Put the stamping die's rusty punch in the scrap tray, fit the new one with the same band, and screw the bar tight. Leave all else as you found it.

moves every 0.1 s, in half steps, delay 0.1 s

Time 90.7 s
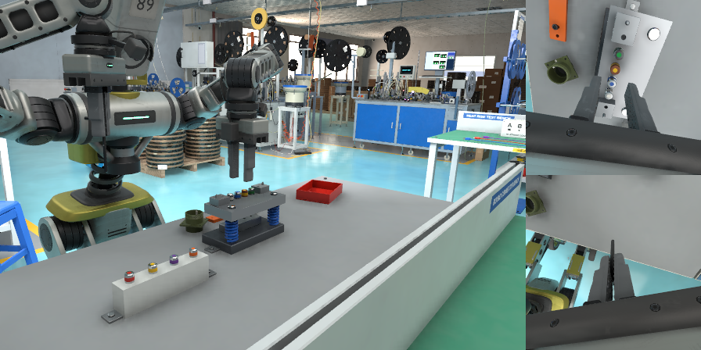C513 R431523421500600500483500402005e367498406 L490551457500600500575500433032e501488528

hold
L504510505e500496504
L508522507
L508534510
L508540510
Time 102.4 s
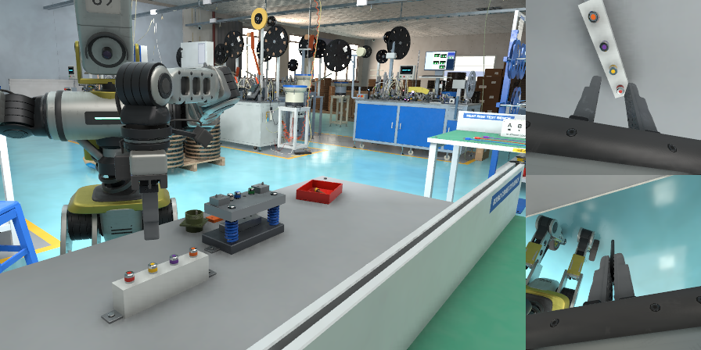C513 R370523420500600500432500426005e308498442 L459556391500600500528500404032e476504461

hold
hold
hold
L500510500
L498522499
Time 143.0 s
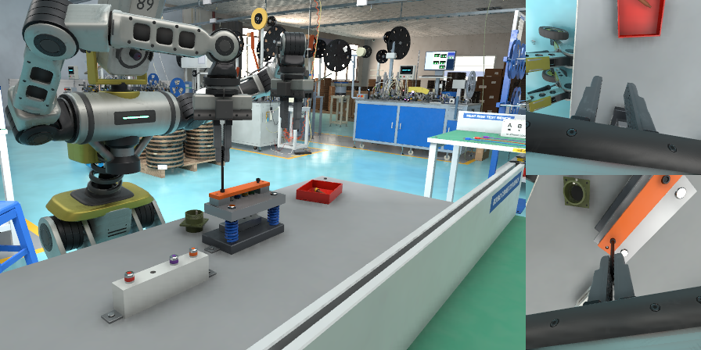C513 R481539446500600500600500508005e410479431 L520531522500600500574500433030e508499590

R496502502499620502500e498470531
R496502502500620500500
R498502503500620500500
R498502503500612500500
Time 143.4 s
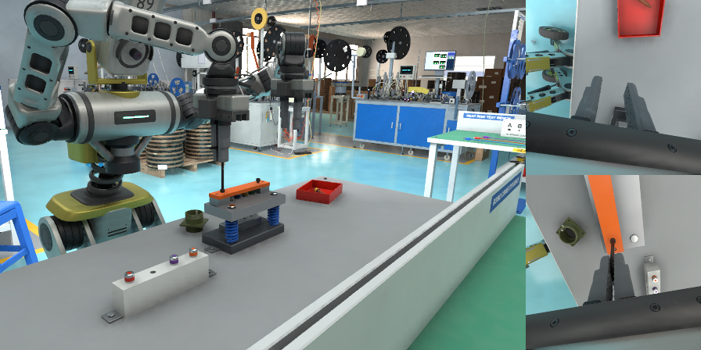C513 R480539446501600500569500428005e409473437 L520531522500600500574500433030e508499590

R499492502499572502500
R500484500500518500500
R501484498500454500500
R502494497500406500500
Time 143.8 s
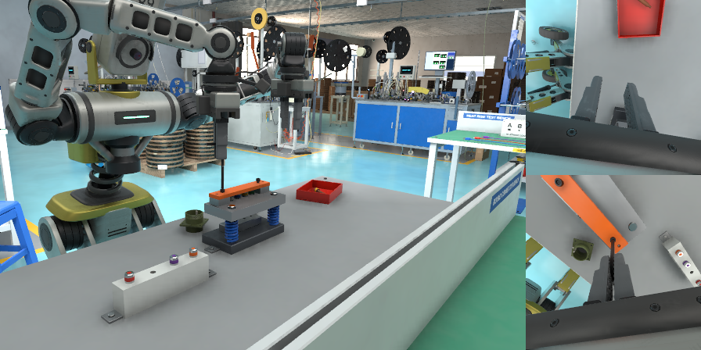C513 R480538447500600500535500406005e409469441 L520531522500600500574500433030e508499590

R502500497500384500500
R504500498500380500500
R504500498500380500500
R504502500500380500500e507524481
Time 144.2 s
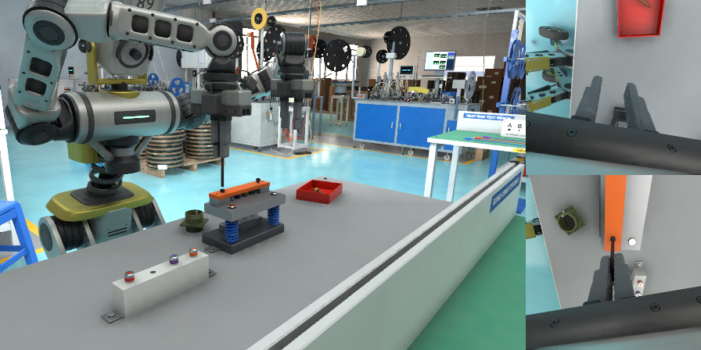C513 R480537446500600500590500457005e409474435 L520531522500600500574500433030e508499590

R504502500500380500500
R504500500500380500500
R504500500500380500500
R503500502500378500500
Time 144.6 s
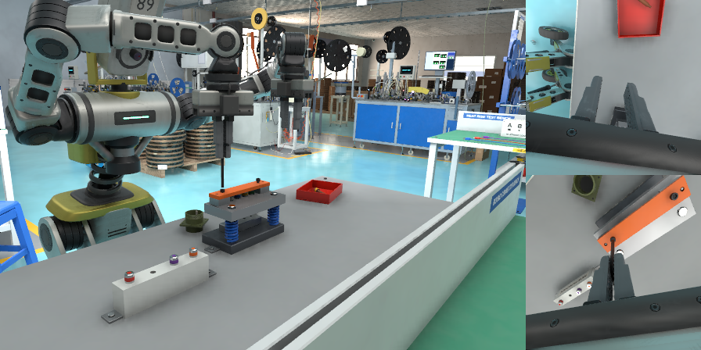C513 R481537446500600500586500551005e411480431 L520531522500600500574500433030e508500590

R502500504500378500500
R501502503500380500500e504518489
R500502504500380500500
R500500504500378500500
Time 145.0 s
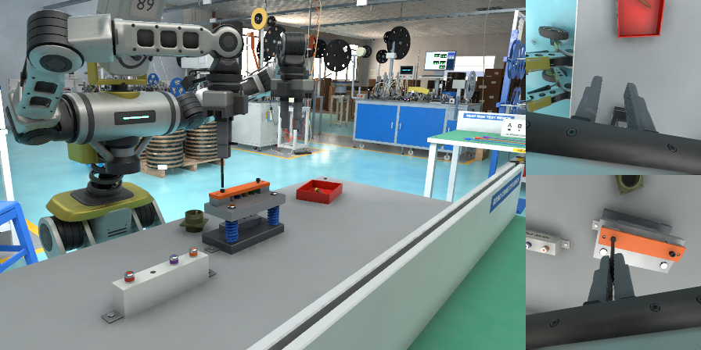C513 R482537446500600500525500597005e412485427 L520531522500600500574500433030e508500590

R500502504500378500500
R498502503500380500500
R498500503502380501500e502516492
R496500502502380501500
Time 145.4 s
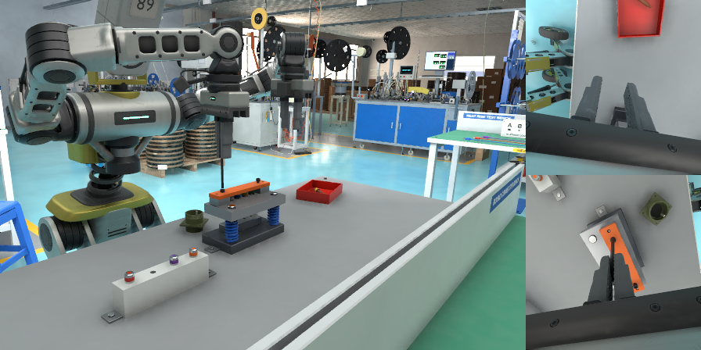C513 R481537447500600500432500574005e413490425 L520531522500600500574500433030e508500590

R496500502500380500500
R497502501500378500500
R497502501500378500500
R496502500500380500500
